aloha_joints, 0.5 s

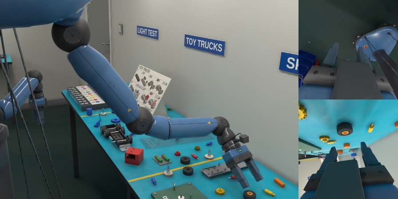R joints 60 29 58 -47 -73 -101, 237 -793 70, -48 -57 -67, 77 -64 -1, 67. L joints 0 10 103 0 -113 -37, 487 215 91, 0 0 -100, -60 -80 0, 52. Torso joints 671. Base. Camera -753 -661 668, 92 23 -31, 24 -97 1
[-0.002, 0.178, 1.794, -0.002, -1.973, -0.640, 0.56, 1.042, 0.504, 1.007, -0.821, -1.278, -1.767, 0.71, 0.671, 0.000, 0.000, 0.000]

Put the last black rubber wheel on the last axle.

[-0.002, 0.179, 1.793, -0.003, -1.973, -0.640, 0.56, 1.044, 0.517, 0.906, -0.839, -1.211, -1.695, 0.60, 0.671, 0.000, 0.000, 0.000]
